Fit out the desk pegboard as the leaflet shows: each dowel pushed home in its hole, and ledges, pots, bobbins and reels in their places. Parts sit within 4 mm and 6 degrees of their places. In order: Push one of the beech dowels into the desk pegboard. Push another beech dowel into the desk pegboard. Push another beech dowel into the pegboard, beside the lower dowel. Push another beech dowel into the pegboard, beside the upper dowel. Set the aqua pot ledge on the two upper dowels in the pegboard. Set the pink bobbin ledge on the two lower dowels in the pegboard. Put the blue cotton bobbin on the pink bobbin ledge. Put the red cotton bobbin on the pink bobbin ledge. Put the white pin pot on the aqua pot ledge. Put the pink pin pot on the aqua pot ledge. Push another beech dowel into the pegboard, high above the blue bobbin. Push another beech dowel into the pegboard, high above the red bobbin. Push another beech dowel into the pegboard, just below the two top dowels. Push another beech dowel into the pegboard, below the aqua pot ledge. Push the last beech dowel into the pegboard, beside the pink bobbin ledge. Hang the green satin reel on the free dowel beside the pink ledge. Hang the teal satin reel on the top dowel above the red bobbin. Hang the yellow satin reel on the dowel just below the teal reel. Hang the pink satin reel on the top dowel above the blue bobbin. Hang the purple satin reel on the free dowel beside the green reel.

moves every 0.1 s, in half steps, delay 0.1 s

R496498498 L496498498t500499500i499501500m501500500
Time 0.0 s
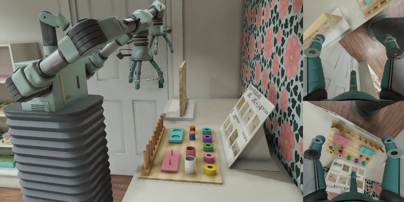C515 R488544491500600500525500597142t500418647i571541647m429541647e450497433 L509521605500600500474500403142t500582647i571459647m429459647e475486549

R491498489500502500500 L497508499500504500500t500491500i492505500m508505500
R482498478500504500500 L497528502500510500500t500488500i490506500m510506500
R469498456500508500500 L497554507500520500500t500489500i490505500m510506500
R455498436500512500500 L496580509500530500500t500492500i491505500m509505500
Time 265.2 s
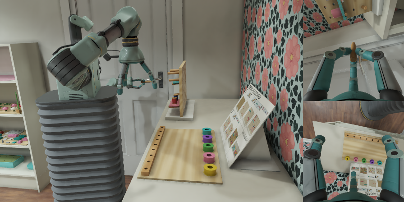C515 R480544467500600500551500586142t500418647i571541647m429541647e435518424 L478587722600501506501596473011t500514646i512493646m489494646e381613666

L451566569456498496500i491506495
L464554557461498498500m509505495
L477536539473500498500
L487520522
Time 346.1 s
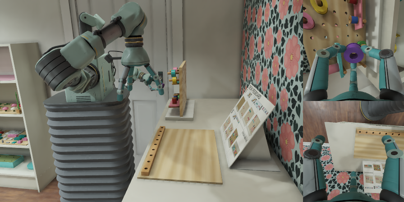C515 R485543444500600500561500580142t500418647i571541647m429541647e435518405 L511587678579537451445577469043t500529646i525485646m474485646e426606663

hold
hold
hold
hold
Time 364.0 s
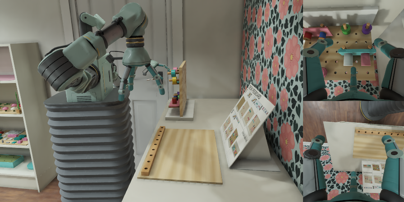C515 R485544445500600500560500580142t500418647i571541647m429541647e436518407 L516572686568572483487535593111t500564647i555469647m445468647e438587680

L437508419499532503500e442506500
L452508424498530501500e449502500
L466508439500524500500
L478504460500516500500
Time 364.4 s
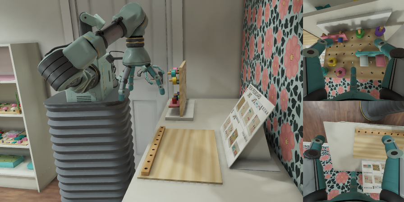C515 R485544445500600500560500580142t500418647i571541647m429541647e436518407 L505573674564572472502534594111t500564647i555469647m445468647e428588681

hold
hold
hold
hold
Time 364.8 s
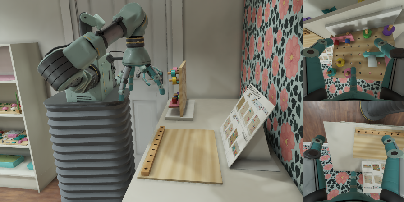C515 R486544445500600500560500580142t500418647i571541647m429541647e436518407 L502574669562572468508534594111t500564647i555469647m445468647e425588680

hold
hold
hold
hold
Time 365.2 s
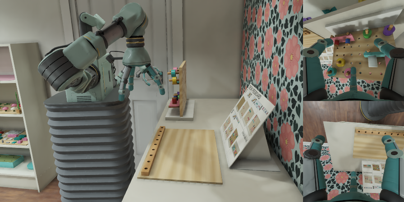C515 R486544445500600500560500580142t500418647i571541647m429541647e436518407 L502574669562572468508534593111t500564647i555469647m445468647e425588681

hold
hold
hold
hold
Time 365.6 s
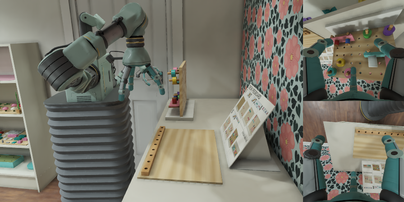C515 R486544445500600500560500580142t500418647i571541647m429541647e436518407 L502574669562572468508534593111t500564647i555469647m445468647e425588681

done
